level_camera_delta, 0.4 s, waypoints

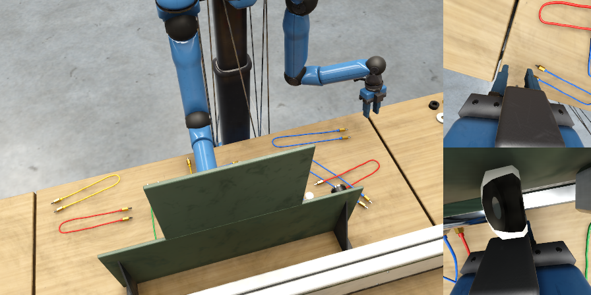R -83 1404 576, 9 94 -33, -97 0 -25, 15. L 552 1339 1089, 11 97 -24, -91 0 -41, 37. Base. Camera 1473, -5 82 57, 100 6 0

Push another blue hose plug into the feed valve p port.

R501499496496500499485 L501501497499501500500 B500500500
